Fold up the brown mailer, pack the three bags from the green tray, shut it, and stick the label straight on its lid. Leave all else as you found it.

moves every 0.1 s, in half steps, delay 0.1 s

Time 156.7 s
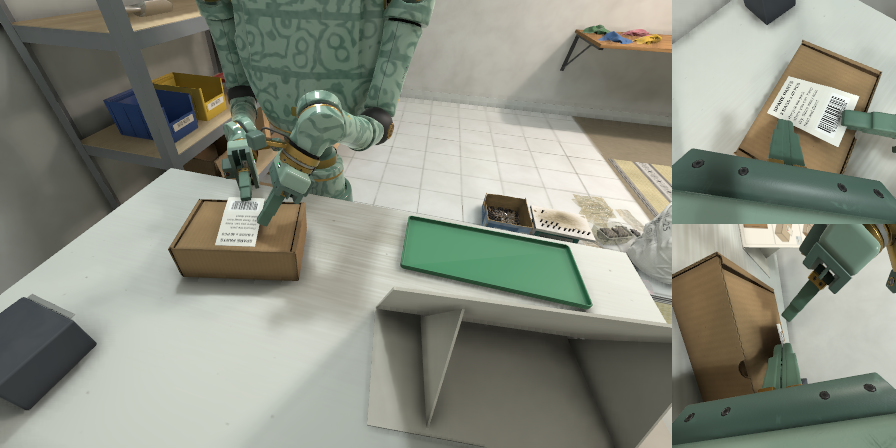C541 R454595377523520405500402479000e425583501 L460595360449581472473515595000e520576432

R501508504 L449518488504502501500
L475526493e508492479
L492528498e521500488
L502520500
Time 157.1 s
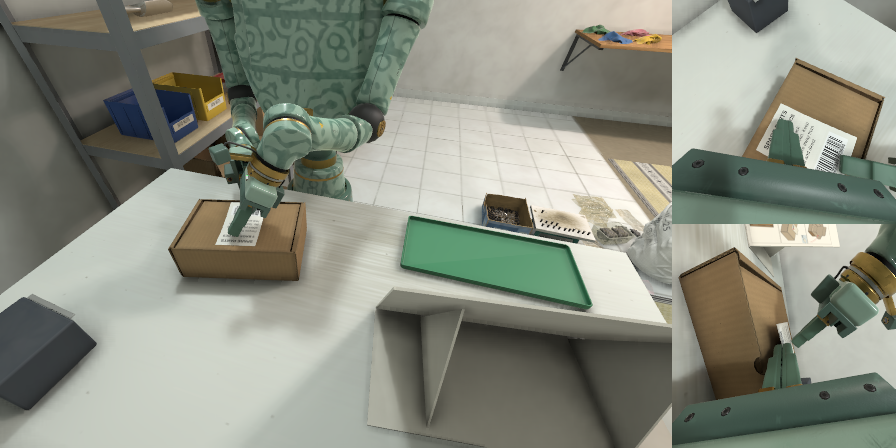C541 R454597378523520405500402479000e425583501 L451599357448582476475512596000e520573428

hold
hold
R500496500500500500512
R500494500
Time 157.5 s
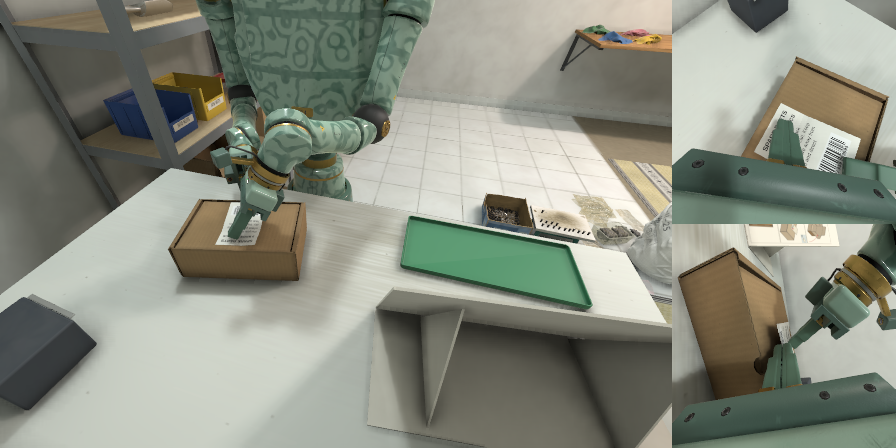C541 R454597378523520405499402479002e425583501 L451599357447581475475513596000e520573428

R500494500
R499494504
R498490522
R488488538
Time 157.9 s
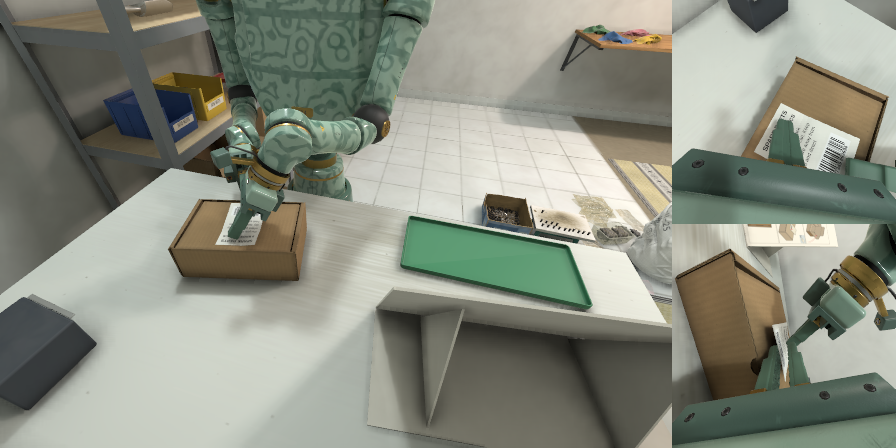C541 R454596378523520405499402479012e425582503 L451599357447581475475513596000e520573428

R459476533502500500500
R425464516506500499500e432494515 L502510502
R407458504508500500500e414492503 L503498505
R408456502506498499500e411486496 L504486513
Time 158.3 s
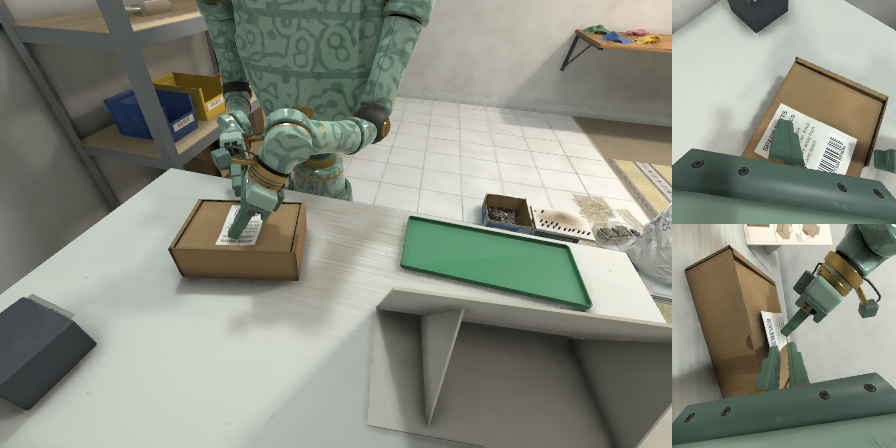C541 R443590384523523405499403476012e412581507 L451599357447581475475513596000e520574428

R443470501e442488496 L502484539
R480488500500500500500e478494498 L502494562
L503512547
R502500500 L502522521
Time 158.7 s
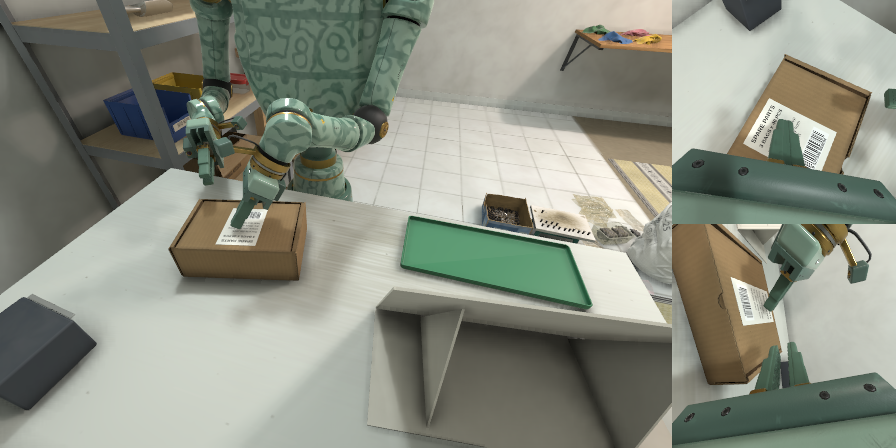C541 R433586384524525406499403474012e404579507 L451598366448582475475513596000e521577435

L501520504
L500506502
L501496504
L502484511
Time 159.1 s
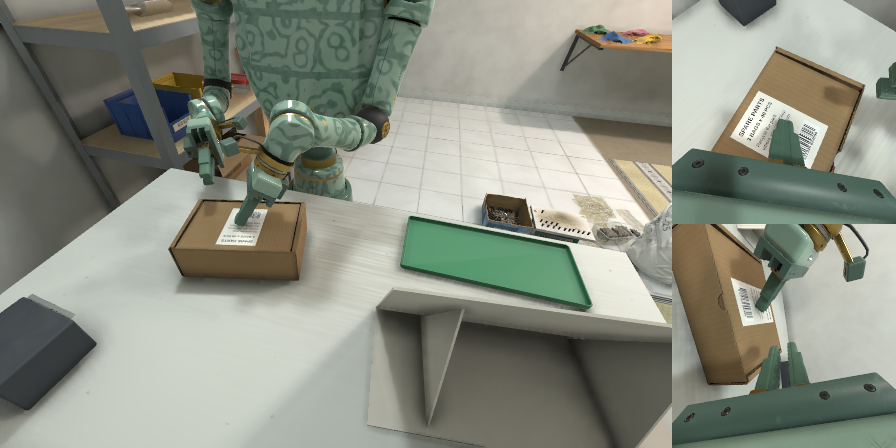C541 R433586384524525406499403474012e405579507 L452600367448581475474513596000e521577436

L501482535e515508509
L502492560e528516524
L503512547
L502524523
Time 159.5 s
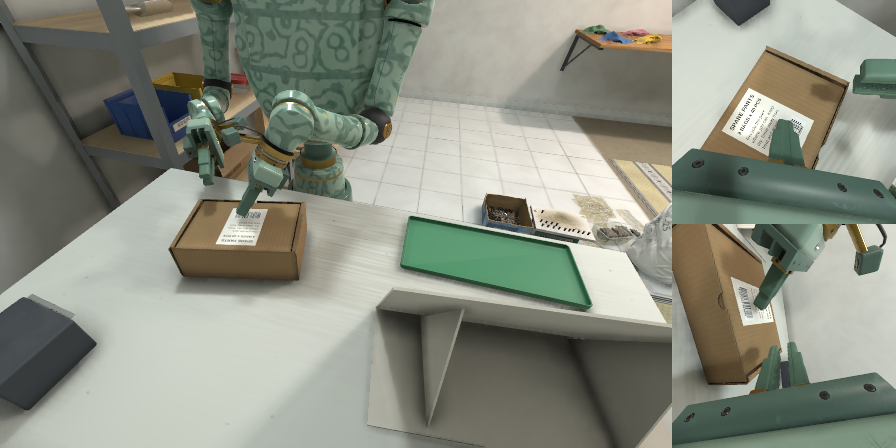C541 R433586384524525406499403474012e405579507 L452598376448582475475513596000e525580440

L501520504
L500508500
hold
hold
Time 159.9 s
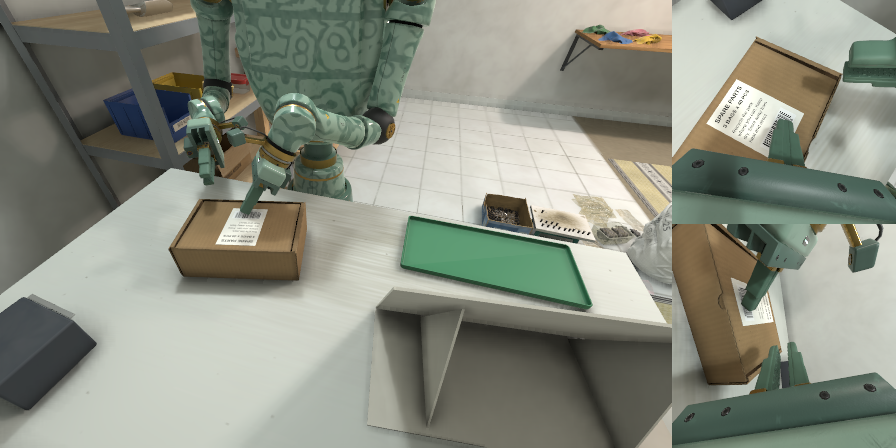C541 R433586385524525406499403474012e405579507 L452600377447581475474513596000e526580441

R460478486505514505538 L506468499500500498540
R422454472511528508500 L517432497500500498540
R407442467512534511500 L545428489496500497540
R410444470512534511500 L577446481495498495523
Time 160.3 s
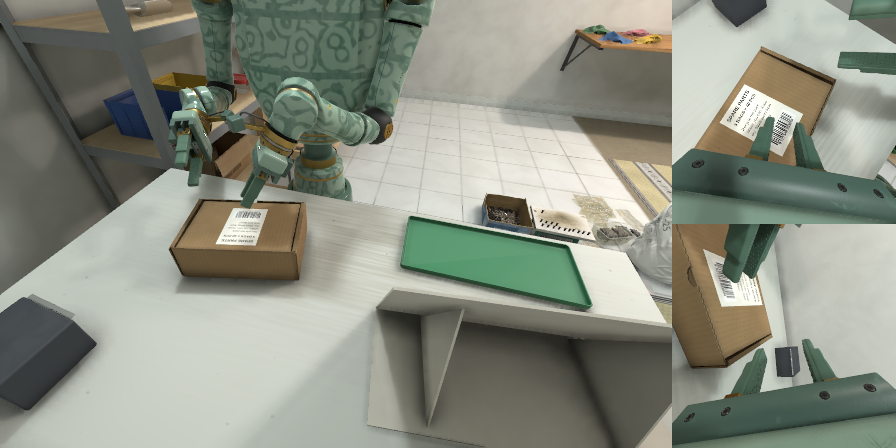C541 R420578380508531405500405469050e409581502 L456590376448582474474514596040e525579439

R443464480507522507500 L594460478493496493500
R479486492 L598464479493496493500e532504494
R494496499500502500500 L600464479493496495500e532502492
R498498502 L594464480495496495500e533500488
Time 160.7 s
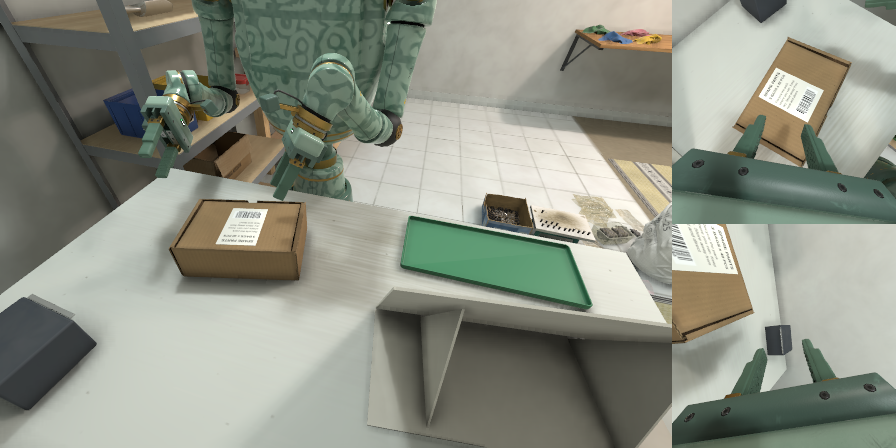C541 R413574377498534406499406466050e411583496 L477582372453583469473520594051e532580438

L560478486497498495500e522498490
L524490493
hold
hold
